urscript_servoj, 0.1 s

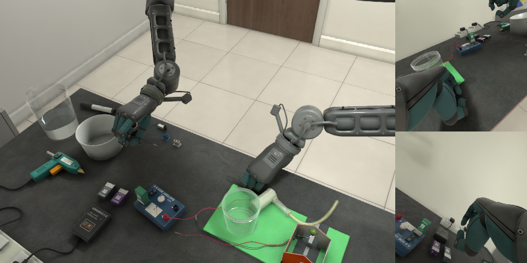R joints -1 57 -39 108 -56 -38 109, 531 -309 125, 67 0 -74, 74 1 67, 5, tips 18 32 106, 18 61 108, 6 43 74, -10 40 66. L joints 25 29 -78 102 0 -50 78, 384 -30 0, -5 -28 -96, -97 22 -1, 4, tips 17 -34 106, 18 -60 108, 7 -44 73, -10 -40 66. Torso joints 413. Base. Camera 902 185 740, -57 -42 -70, -53 84 -7
servoj([-0.0242, 0.9970, -0.6799, 1.8881, -0.9788, -0.6622, 1.9060]) # right
rq_move(242) # right
set_thumb([0.018, 0.032, 0.106]) # right
set_index([0.018, 0.061, 0.108]) # right
set_middle([0.006, 0.043, 0.074]) # right
set_ring([-0.010, 0.040, 0.066]) # right
servoj([0.4395, 0.5133, -1.3576, 1.7753, -0.0041, -0.8751, 1.3658]) # left
rq_move(245) # left
set_thumb([0.017, -0.034, 0.106]) # left
set_index([0.018, -0.060, 0.108]) # left
set_middle([0.007, -0.044, 0.073]) # left
set_ring([-0.010, -0.040, 0.066]) # left
set_torso([0.413])
set_base([0.000, 0.000, 0.0000])

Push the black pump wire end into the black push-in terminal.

servoj([-0.0232, 0.9964, -0.6802, 1.8877, -0.9777, -0.6619, 1.9048]) # right
rq_move(241) # right
set_thumb([0.018, 0.033, 0.106]) # right
set_index([0.018, 0.062, 0.108]) # right
set_middle([0.006, 0.043, 0.075]) # right
servoj([0.4537, 0.5199, -1.3643, 1.7745, 0.0283, -0.8586, 1.3431]) # left
rq_move(250) # left
set_thumb([0.017, -0.035, 0.106]) # left
set_middle([0.007, -0.043, 0.074]) # left
